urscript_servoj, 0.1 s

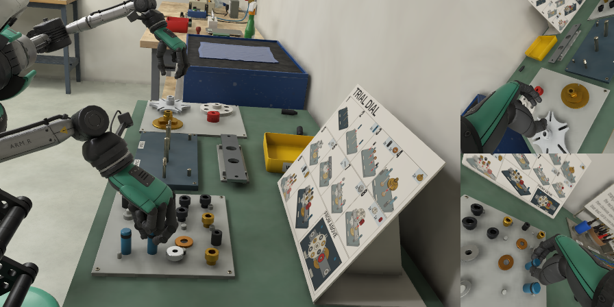R joints 102 84 -77 118 65 -75 54, 537 -365 39, 0 2 -100, 95 -30 0, 10, tips 15 35 124, 24 60 125, 6 59 125, -10 40 64, -21 39 58. L joints 122 81 -84 97 102 -76 -9, 543 385 138, 0 0 -100, -89 45 0, 35, tips 15 -22 124, 23 -72 125, 6 -72 125, -10 -40 66, -22 -39 60. Torso joints 136. Base. Camera 576 -1062 505, 11 91 -40, 99 -8 9
servoj([1.7796, 1.4675, -1.3418, 2.0577, 1.1425, -1.3033, 0.9350]) # right
rq_move(229) # right
set_thumb([0.015, 0.035, 0.124]) # right
set_index([0.024, 0.060, 0.125]) # right
set_middle([0.006, 0.059, 0.125]) # right
set_ring([-0.010, 0.040, 0.064]) # right
set_little([-0.021, 0.039, 0.058]) # right
servoj([2.1372, 1.4124, -1.4609, 1.6864, 1.7717, -1.3225, -0.1617]) # left
rq_move(161) # left
set_thumb([0.015, -0.022, 0.124]) # left
set_index([0.023, -0.072, 0.125]) # left
set_middle([0.006, -0.072, 0.125]) # left
set_ring([-0.010, -0.040, 0.066]) # left
set_little([-0.022, -0.039, 0.060]) # left
set_torso([0.136])
set_base([0.000, 0.000, 0.0000])

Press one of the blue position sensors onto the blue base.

rq_move(255) # right
set_thumb([0.017, 0.051, 0.118]) # right
set_index([0.022, 0.052, 0.122]) # right
set_middle([0.006, 0.051, 0.122]) # right
set_ring([-0.010, 0.040, 0.061]) # right
set_little([-0.020, 0.040, 0.055]) # right
rq_move(160) # left
set_thumb([0.015, -0.021, 0.124]) # left
set_index([0.024, -0.072, 0.125]) # left
set_little([-0.021, -0.039, 0.060]) # left
set_base([0.000, 0.000, 0.0004])
